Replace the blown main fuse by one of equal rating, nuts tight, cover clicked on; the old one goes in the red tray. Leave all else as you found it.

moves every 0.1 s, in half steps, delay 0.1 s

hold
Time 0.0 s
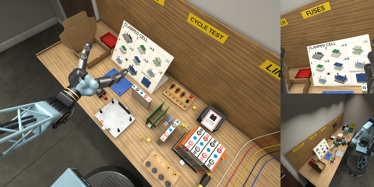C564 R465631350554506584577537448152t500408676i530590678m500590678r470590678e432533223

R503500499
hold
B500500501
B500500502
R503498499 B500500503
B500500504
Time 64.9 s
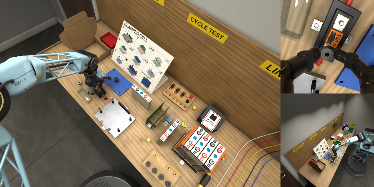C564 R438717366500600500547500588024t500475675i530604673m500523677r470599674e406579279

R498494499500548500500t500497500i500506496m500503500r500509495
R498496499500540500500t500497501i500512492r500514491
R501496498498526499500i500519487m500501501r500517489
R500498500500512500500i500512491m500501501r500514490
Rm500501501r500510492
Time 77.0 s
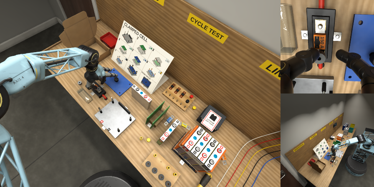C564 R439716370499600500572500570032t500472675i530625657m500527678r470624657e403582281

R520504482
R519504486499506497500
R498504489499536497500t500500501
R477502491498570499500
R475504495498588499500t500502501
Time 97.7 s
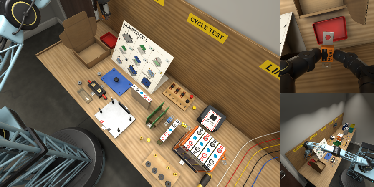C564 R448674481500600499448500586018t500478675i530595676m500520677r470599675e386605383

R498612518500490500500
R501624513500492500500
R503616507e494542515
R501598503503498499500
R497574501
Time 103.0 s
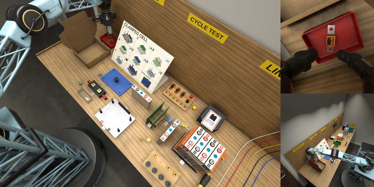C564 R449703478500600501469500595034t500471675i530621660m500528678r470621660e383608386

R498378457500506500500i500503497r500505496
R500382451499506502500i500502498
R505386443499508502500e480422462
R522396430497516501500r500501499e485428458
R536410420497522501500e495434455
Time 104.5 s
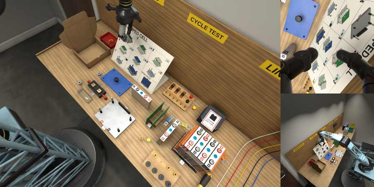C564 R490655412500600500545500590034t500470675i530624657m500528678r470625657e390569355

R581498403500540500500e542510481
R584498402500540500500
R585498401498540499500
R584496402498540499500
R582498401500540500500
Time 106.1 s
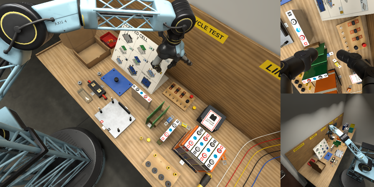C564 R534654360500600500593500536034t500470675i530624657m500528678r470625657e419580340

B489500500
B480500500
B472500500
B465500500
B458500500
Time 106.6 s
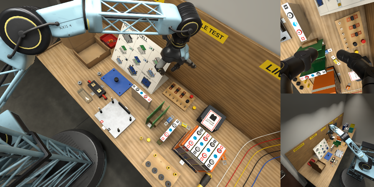C564 R540654354501600500593499536034t500470675i530624657m500528678r470625657e428580331

B452500500
B446500499
B440500499
B436500500
B433500500
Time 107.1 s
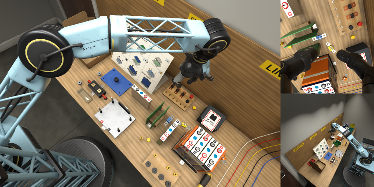C564 R561654333501600500593499536034t500470675i530624657m500528678r470625657e449580310

B430500499
B429500499
B428500499
B428500500
B430500500
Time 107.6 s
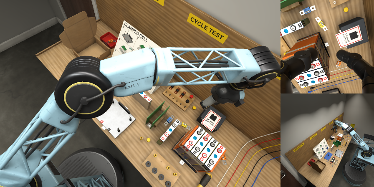C564 R587654306501600500593499536034t500470675i530624657m500528678r470625657e476580283

B432500499
B435500499
B439500500
B445500500
B450500500
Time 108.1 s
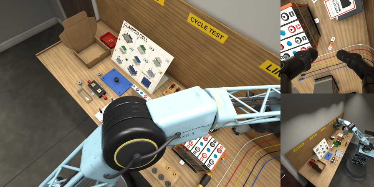C564 R612654280500600500593500536034t500470675i530624657m500528678r470625657e500580258

B456500499
B463500499
B471500500
B479500500
B487500500
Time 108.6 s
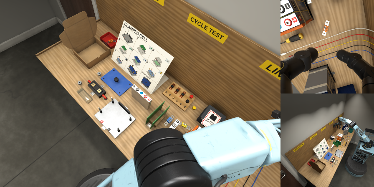C564 R626654266500600500593500536034t500470675i530624657m500528678r470625657e513580245

hold
hold
hold
R499518497500504500500
R499538494500508500500
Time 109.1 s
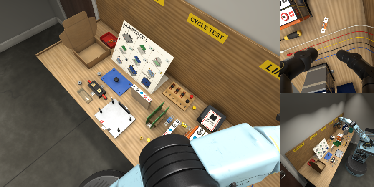C564 R628654264501600500594499535034t500470675i530624657m500528678r470625657e513580244

R497560498499512502500
R498576496500514500500
R496598495500516500500
R495610494500518500500
R496618495500518500500
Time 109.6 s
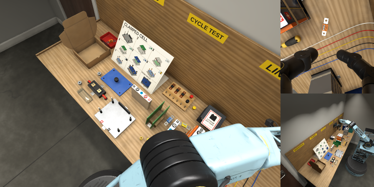C564 R627675263500600500597500523034t500470675i530624657m500528678r470625657e515585248

R498620496500514500500e512542525
R498618496499508497500e514546526
R498612499499504497500
R499598497
R501580498
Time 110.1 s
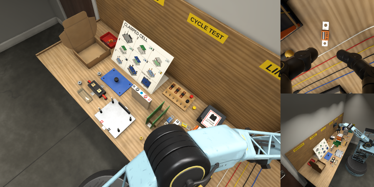C564 R627706262500600500599500514034t500470675i530624657m500528678r470625657e519597254

R498560499
R498540499
R499518502
R499506502
hold
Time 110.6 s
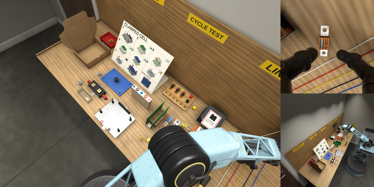C564 R627719262500600500599500514034t500470675i530624657m500528678r470625657e521602255

hold
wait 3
R501498498
hold
hold
hold
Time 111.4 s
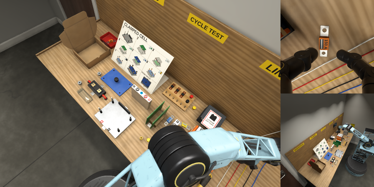C564 R627718262500600500599500514034t500470675i530624657m500528678r470625657e521602254

R494514501
R490528500
R490538500501502503500
R493538500
R496534499500500500500
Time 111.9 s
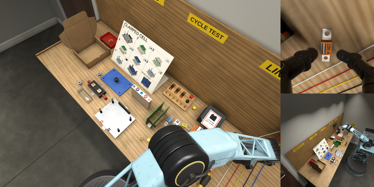C564 R625727262499600500599501513034t500470675i530624657m500528678r470625657e522605255

R497524501
R498514499
hold
hold
hold
Rt500502501m500498501
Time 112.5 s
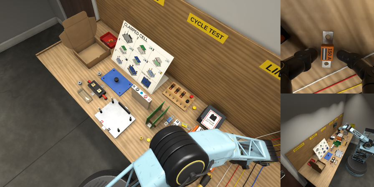C564 R625729262500600500599500514034t500470675i530624657m500528678r470625657e523606256

R500498500500502500500t500506501m500494501
Rt500504500m500495500
Rt500505500m500494500
Rt500501500m500498500
Rt500504499i500498501m500494498r500498501
Rt500501500i500501500m500498500r500500499
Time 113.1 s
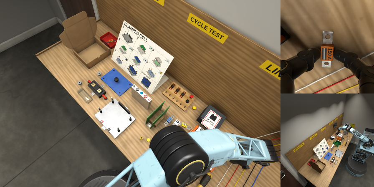C564 R625729262500600500599500513022t500476676i530623658m500521678r470623658e523606256

Rr500501499
Rt500505499i500499501m500493498r500499501
Rt500509497i500494505m500486495r500496504
Rt500512496i500493506m500483493r500493506
Ri500492506r500492506
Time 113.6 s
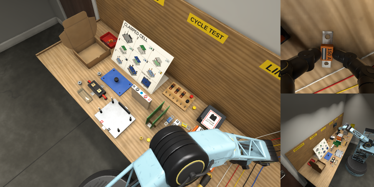C564 R625729262500600500599500513019t500477676i530620661m500519677r470621660e523606256

R499500502501498498500t500512496i500492506m500484494r500492506
Ri500492506r500492506
Ri500492505r500492505
Ri500492505r500492505
Ri500492505r500492505
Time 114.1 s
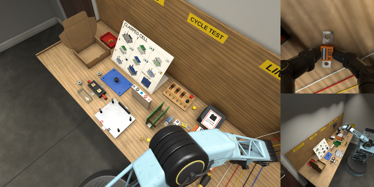C564 R625729262500600500599500514018t500477676i530608669m500519677r470608669e522606256

R500498500i500492505r500492505
R502484501i500492505r500492505
R504468505i500492504r500492504
R512452518500504500500
R521442534499506502500e497506508
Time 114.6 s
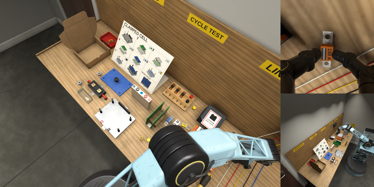C564 R626723264500600500599500512018t500477676i530597675m500519677r470597675e522604255

R531430550499508502500i500498501r500497501
R531426560500508500500
R516430562500506500500
R491438566500504500500
R460446577
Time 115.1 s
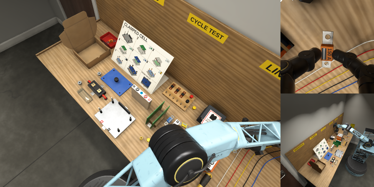C564 R630705280500600500600500506018t500477676i530595676m500519677r470594676e521605258

R432452582
R410460581500496500500
R398468578500494500500e413446545
R391476573500492500500e412450544
R388482571500492500500
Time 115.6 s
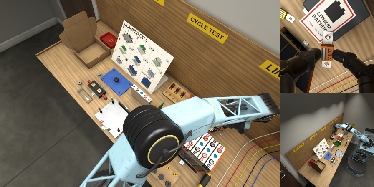C564 R607695301500600500599500510018t500477676i530595676m500519677r470594676e500592268

R389484569500492500500
R388484568499492502500
R388482568499492502500
R389482569499494502500
R389482569499494502500e422474519
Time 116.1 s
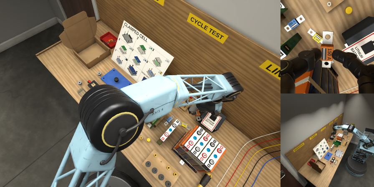C564 R577691320501600500599499517018t500477676i530595676m500519677r470594676e478580274

R388484568499492502500e421478516
R386484567499490502500e423478513
R387486566499492502500e427480508
R386488567502492501500e428482506
R384488563502490501500
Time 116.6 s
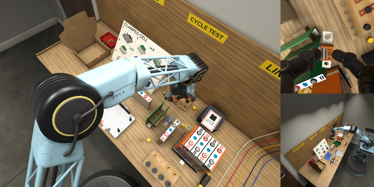C564 R546687338500600500597500524018t500477676i530595676m500519677r470594676e457575277

R382488559499490502500
R381492557499490502500
R379496553500488500500
R377496549500486500500
R376502543499486502500
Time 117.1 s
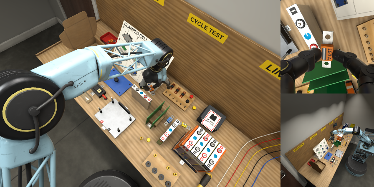C564 R513685353500600500594500535018t500477676i530595676m500519677r470594676e438571277

R376510539499484502500
R376520536502484501500e435498499
R375528533502482501500
R376538529499482502500
R379542528500482500500
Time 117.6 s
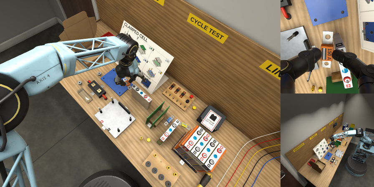C564 R480692362500600500587500549018t500477676i530595676m500519677r470594676e422571277

R380548527500482500500
R381552525500482500500
R386558521502480501500
R389556521502480501500
R401550517500484500500
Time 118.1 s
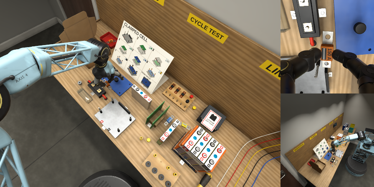C564 R448706369500600500577500563018t500477676i530595676m500519677r470594676e408576279

R417544515500486500500
R440532510502490501500
R459520506502494501500
R481510504
hold
